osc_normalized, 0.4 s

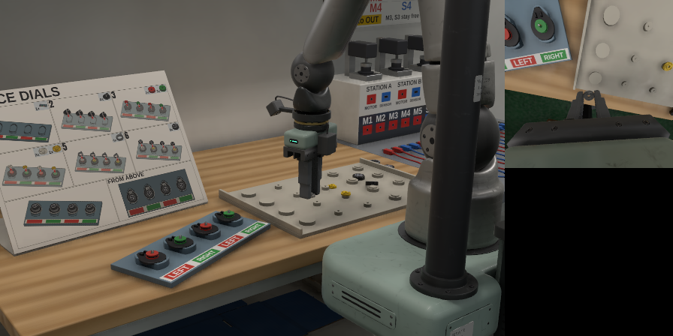R 327 49 84, 1 -1 -100, 28 -96 1, 20. Base. Camera -608 863 507, 77 -56 -29, -59 -81 0

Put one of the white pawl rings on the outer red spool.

[0.044, 0.582, 0.038, 0.000, -0.001, 0.290, 0.80, 0.000, 0.000, 0.000]
